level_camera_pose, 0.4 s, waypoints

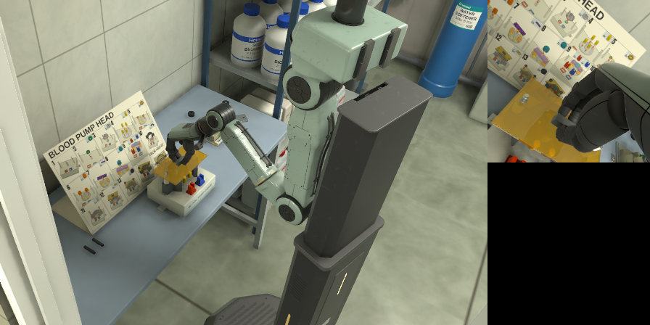R -105 1096 1183, -3 100 2, -86 -3 51, 12, tips 20 41 149, 31 72 150, 9 72 150, -14 52 67. Base. Camera 1257, 7 68 73, 100 -10 0
R474774546497600502414497551012t500500500i500500500m500500500r500500500 B500500500

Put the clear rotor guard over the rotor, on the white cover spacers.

R474770547497600502414497551023t500495500i500505500m500506500r500498506
